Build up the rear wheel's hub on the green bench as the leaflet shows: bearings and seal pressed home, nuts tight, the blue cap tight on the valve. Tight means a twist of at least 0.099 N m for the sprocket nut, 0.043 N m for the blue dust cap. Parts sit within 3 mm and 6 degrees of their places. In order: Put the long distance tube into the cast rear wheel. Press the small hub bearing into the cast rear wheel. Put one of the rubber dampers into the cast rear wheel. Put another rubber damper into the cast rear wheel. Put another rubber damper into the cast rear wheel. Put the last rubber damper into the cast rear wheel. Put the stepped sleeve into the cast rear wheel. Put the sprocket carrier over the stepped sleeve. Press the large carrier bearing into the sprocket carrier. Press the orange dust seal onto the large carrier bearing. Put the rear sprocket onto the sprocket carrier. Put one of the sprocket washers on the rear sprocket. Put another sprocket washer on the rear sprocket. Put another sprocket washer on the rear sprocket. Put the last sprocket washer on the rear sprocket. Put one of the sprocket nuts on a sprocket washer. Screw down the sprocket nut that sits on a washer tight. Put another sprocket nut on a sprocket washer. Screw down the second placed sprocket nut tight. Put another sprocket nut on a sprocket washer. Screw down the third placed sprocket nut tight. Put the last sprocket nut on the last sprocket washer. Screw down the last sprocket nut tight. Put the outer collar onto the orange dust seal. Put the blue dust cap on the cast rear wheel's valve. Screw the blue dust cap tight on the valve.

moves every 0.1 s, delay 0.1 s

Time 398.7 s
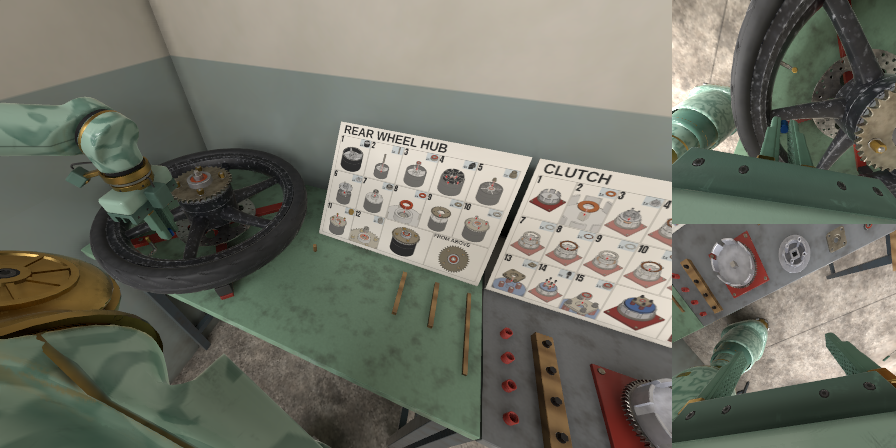C544 R629554211500600500582500443110e585490154 L411600344501600500515500599011e377520286 E535545

L469502506500487501500e498502494
L481504504500491501500
L491504502500494501500
L497502500
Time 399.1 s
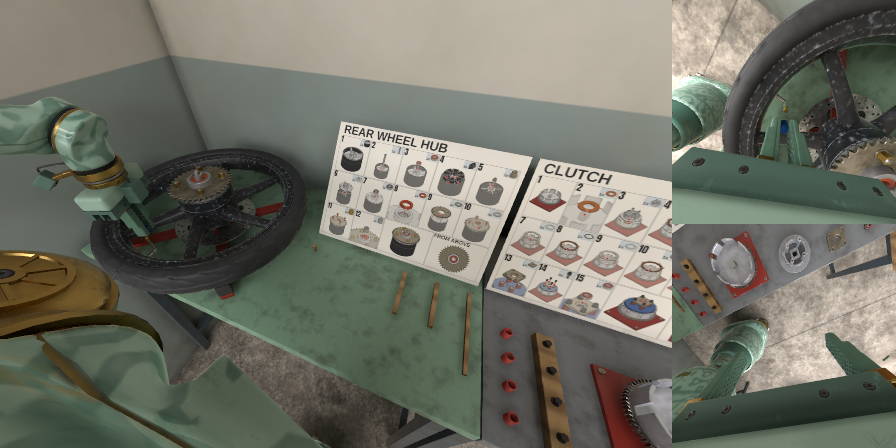C544 R629554211500600500582500443110e585490154 L400601346500600500497500600011e376520283 E535545

hold
L500500500500500500500
L500500500
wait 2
L497502500
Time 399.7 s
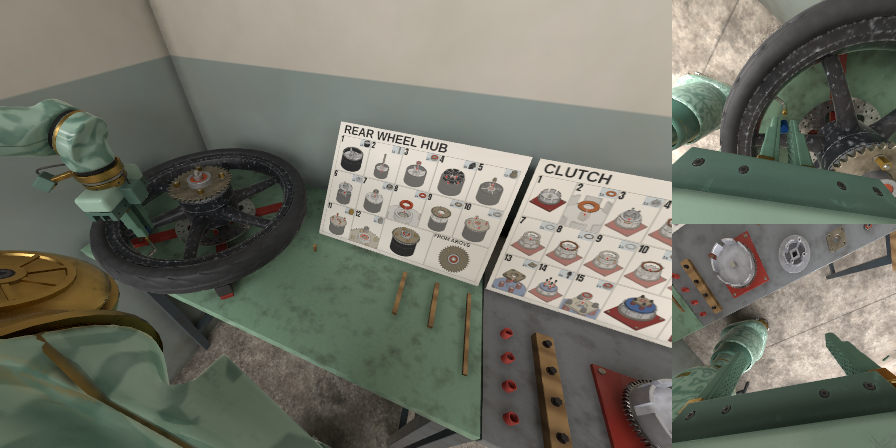C544 R629554211500600500582500443110e585490154 L399602346500600500496500600011e376520283 E535545

L494504500
L493505500
L494505500
L497505499
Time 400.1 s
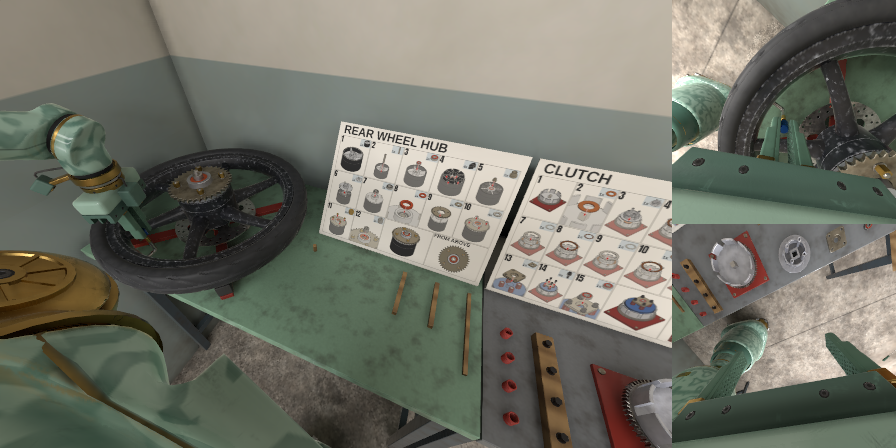C544 R629554211500600500582500443110e585490154 L397604346500600500496500600011e376520283 E535545

L499506499
L500505500
L500504500
hold
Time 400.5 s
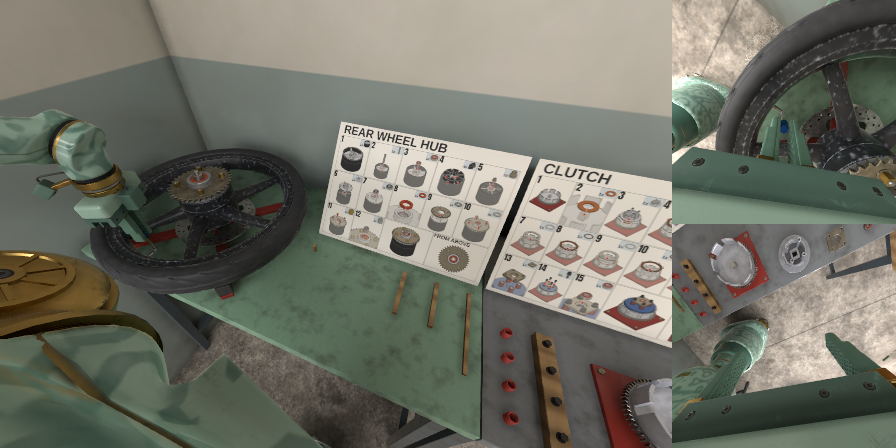C544 R629554211500600500582500443110e585490155 L396606346500600500496500600011e376521284 E535545

L500504500
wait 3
L501503500
L501502501
L500502502
L499502501
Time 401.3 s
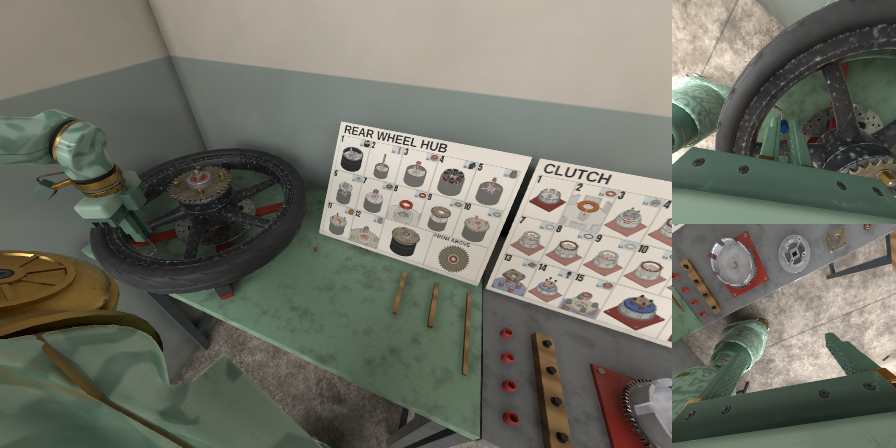C544 R629554211500600500582500443110e585490155 L396606346500600500496500600011e376521284 E535545

L498502500
L498502499
L499502498
hold
